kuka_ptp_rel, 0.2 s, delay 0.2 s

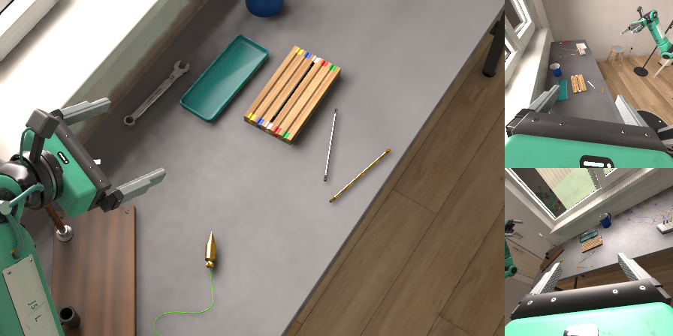R joints 28 34 -2 109 -95 75 -9, 624 -237 308, 46 81 -36, 72 -58 -38, 110. L joints 26 54 20 102 -75 95 -44, 537 452 409, 47 -75 -47, -88 -45 -15, 110. Torso joints 671. Camera -7 352 1335, 46 -5 -89, -19 -98 -4

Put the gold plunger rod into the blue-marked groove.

L: PTP_REL {A1 -0.14, A2 -0.15, A3 0.15, A4 0.16, A5 -0.10, A6 0.04, A7 0.04}
SET_torso({t1 18.6})
